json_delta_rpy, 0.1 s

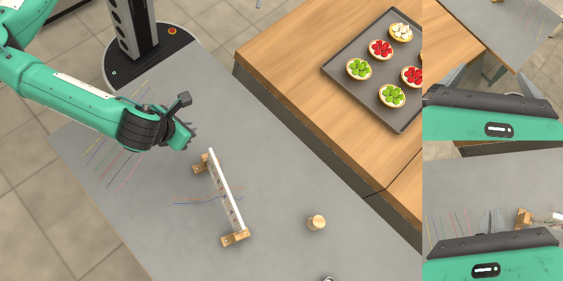R 644 -370 109, 6 62 -78, 100 -1 7, 8. L 451 26 135, 39 -65 -65, -84 -54 4, 110. Camera 883 -610 828, -22 32 -92, 72 70 7

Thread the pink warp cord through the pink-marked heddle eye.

{"right": {"position": {"x": -18.1, "y": -11.1, "z": -7.4}, "rotation": {"roll": 1.9, "pitch": 0.9, "yaw": 1.6}, "grip": 0.08}}
